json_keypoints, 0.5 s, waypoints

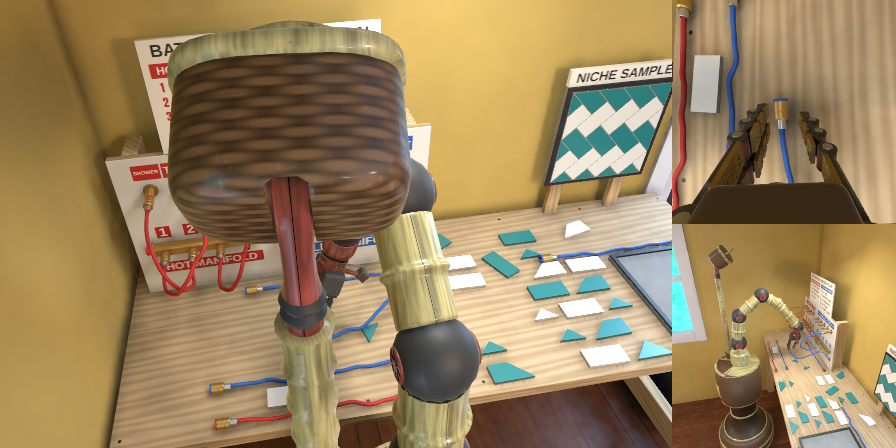R 516 42 65, -5 39 -92, 98 -14 -12, 38. Base. Camera -318 268 1057, 73 -27 -62, -37 -93 -3
{"arm": {"points": [522.3, -4.9, 174.7, 487.8, 46.3, 67.9, 544.7, 38.0, 61.2]}, "base": [0.0, 0.0, 0.000]}

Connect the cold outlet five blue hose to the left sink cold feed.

{"arm": {"points": [517.2, 9.5, 135.5, 482.1, 61.3, 29.0, 539.0, 53.5, 22.2]}}
